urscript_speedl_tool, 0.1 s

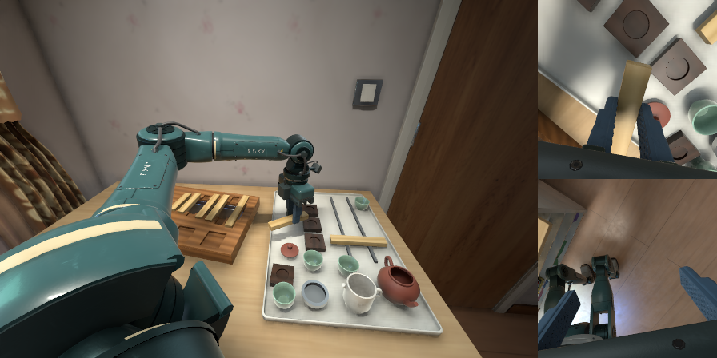R 456 153 -154, 0 100 0, 65 0 -76, 110. L 72 384 473, -1 100 -1, 44 -1 -90, 23. Base. Head 50 29. Camera 1268, 0 48 88, 100 0 0

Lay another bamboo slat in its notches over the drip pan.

speedl(in_tool([0.000, 0.000, 0.000, 0.00, 0.00, 0.00]), a=5) # right
rq_move(0) # right
speedl(in_tool([-0.148, -0.190, -0.004, -0.01, -0.02, -0.67]), a=5) # left
rq_move(225) # left
set_base([0.000, 0.000, 0.00])
set_head([0.00, 0.00])
